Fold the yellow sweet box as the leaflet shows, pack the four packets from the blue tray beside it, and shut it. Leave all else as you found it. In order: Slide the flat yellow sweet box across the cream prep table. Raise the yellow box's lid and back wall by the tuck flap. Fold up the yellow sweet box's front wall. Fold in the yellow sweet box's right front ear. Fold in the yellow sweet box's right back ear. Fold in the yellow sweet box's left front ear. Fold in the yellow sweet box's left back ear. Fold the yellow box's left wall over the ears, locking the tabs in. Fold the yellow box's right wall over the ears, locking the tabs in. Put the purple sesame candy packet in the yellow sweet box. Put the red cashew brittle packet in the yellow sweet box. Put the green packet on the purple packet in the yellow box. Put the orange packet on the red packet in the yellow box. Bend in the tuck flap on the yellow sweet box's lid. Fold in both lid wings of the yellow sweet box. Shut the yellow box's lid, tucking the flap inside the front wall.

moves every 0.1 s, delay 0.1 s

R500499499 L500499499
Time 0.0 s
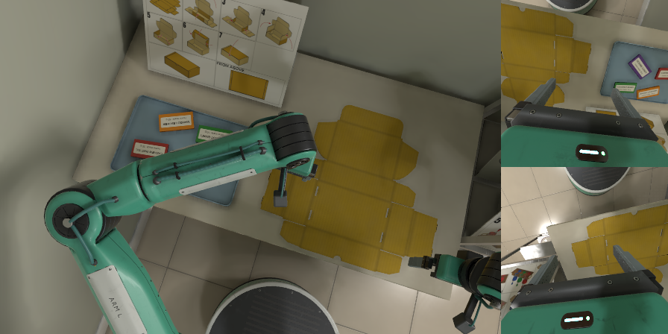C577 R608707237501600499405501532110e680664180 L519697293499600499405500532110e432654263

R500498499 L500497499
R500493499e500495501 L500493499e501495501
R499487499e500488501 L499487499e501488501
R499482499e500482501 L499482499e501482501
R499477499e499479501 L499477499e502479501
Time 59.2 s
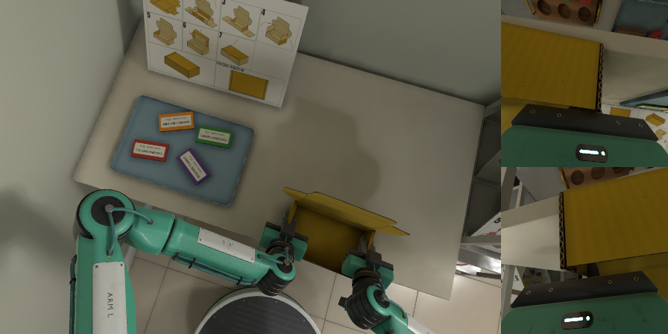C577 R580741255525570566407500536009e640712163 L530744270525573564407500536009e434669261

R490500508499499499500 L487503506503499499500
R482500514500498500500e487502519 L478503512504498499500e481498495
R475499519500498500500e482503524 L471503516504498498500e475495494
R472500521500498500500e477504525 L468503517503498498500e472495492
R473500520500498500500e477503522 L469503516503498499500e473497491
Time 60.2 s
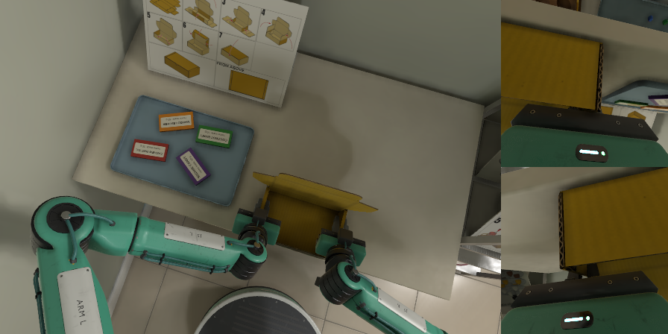C577 R563741268521571568404500529009e627714177 L512744279520573565404500530009e419664257

R501513499 L498501501504501498510
R501517499 L498496501505501498505
R501519499 L498489501504500499509
R501520499 L500477500498500500500
R501521499 L501467499491500502506e495470504
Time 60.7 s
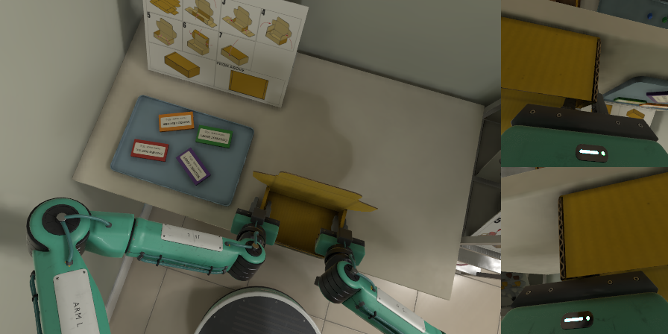C577 R563743268520571567404500529010e627715177 L511739279520573565404500529028e417661256

L495468498483496503500
L486475498476490504513
R501515500 L465484501469483504500
R501511500503501499497 L446491506465478503516
R501507500503501499497 L436495511466475501500e463486479
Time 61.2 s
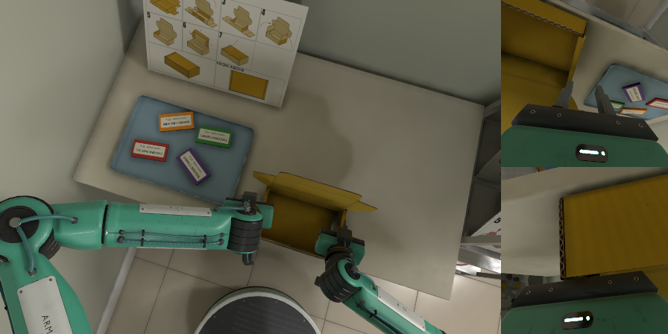C577 R563743267520573566404500529009e626715177 L500728279506594533401503510054e411648256

R501503500503501499497 L435497518472474500506e469492480
L439501535483472500500e477498484
L444506549494470500500e485501489
Re500500499 L455511547499470500500e495504496
L469513538500473500500
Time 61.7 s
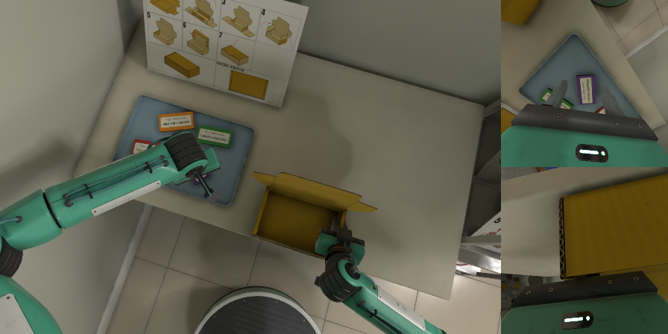C577 R563743267520573565404500529009e627715177 L466730300501600500412500452066e396646246

L485513521501484500500
L496512506501494501500
L501507500
hold
hold
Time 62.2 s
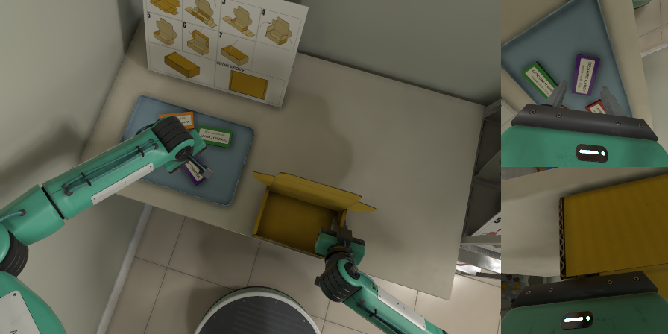C577 R563743267520573565404500529009e627715177 L462735305500600500420500440066e397648247

hold
hold
R501502500 L502507498
R501501500504501499504 L503516498500501500500
R501497500 L502523498
R501492500503501499512 L502525498
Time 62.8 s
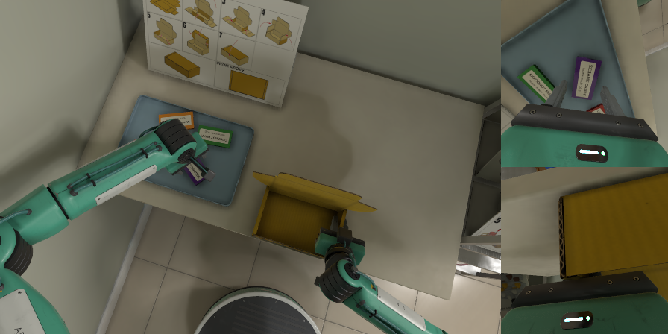C577 R563743268520572566404500529013e627715177 L462740305500600500419500441066e398649247

R500485498499500500500 L501519498
R499476494495500502505 L501510499500500499482
R497468488491501503500
R497464482487501505500e498489516 L500500498500500500484
R506465477485499508500e507488509
